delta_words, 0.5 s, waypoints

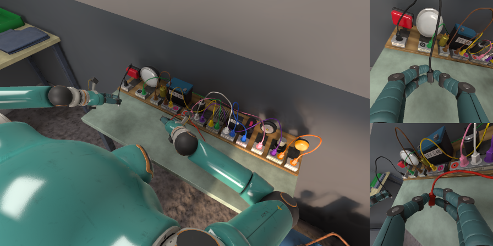R -31 619 516, -25 53 81, 82 56 -11, 7, tips 0 -11 144, 12 11 146, -12 13 146. L -273 618 630, 56 60 57, 81 -27 -52, 7, tips 0 11 144, 12 -12 146, -12 -14 146. Base. Camera 729, 4 77 64, 100 -5 0

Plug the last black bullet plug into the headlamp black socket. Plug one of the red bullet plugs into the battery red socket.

R left 2 down 2 away 26 tipaway 12 ccw 7 tipright 11 close 7t500511496i500491497m500489496 L left 12 away 20 tipaway 11 cw 3 tipright 2 close 7t500493497i500505498m500507498 B500500500
